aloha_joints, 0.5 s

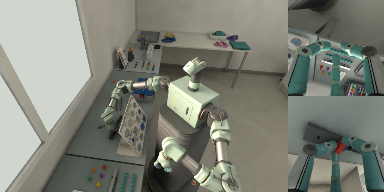R joints 66 52 -87 90 -139 105 -36, 457 -374 30, -15 -14 -98, -71 -67 21, 18, tips 0 -7 145, 20 11 147, -20 10 147. L joints 79 47 -69 124 -127 121 127, 398 182 238, -4 -14 -99, -4 99 -14, 24, tips 0 20 147, 18 -10 147, -18 -10 147. Torso joints 439. Base. Camera 787 508 1143, -46 -63 -63, -81 58 2
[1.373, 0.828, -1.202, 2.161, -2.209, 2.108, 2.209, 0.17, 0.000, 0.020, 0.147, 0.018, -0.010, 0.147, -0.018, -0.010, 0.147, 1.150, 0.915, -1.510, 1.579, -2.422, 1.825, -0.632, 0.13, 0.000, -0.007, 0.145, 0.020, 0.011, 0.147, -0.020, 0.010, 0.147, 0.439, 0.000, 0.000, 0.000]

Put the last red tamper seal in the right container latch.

[1.373, 0.829, -1.201, 2.164, -2.208, 2.108, 2.211, 0.17, 0.000, 0.019, 0.147, 0.017, -0.011, 0.147, -0.018, -0.010, 0.147, 1.245, 0.963, -1.516, 1.666, -2.410, 1.923, -0.630, 0.02, 0.000, -0.004, 0.145, 0.010, 0.010, 0.144, -0.010, 0.010, 0.144, 0.439, 0.000, 0.000, 0.000]
